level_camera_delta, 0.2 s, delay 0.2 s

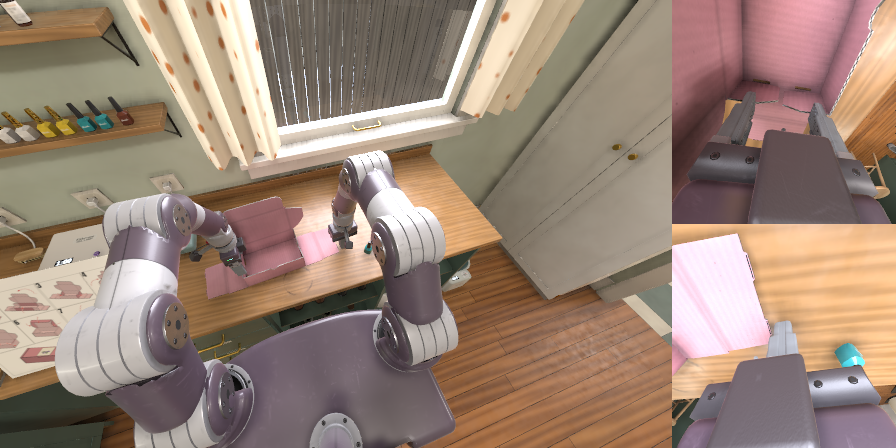R 24 794 474, 0 100 -1, 93 0 38, 0. L -332 739 369, -1 100 1, 37 1 -93, 71. Base. Camera 813, 0 81 58, 100 0 0

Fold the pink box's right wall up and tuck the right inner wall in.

R499510500500500500503 L501510499500500500501
